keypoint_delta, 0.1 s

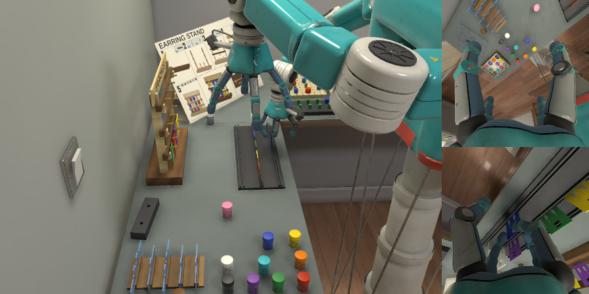R 152 744 1239, -8 100 0, -99 -8 6, 72, tips 0 -58 123, 1 0 119, 0 28 123, -30 0 123. L 43 384 747, 0 100 0, -9 0 100, 126, tips 0 73 123, 73 0 123, 0 -73 123, -73 0 123. Base. Camera 812, -2 54 84, 100 3 0

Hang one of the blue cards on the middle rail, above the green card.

R503504499498501501490496503t500500500i500500500m500500500r500500500 L500500500
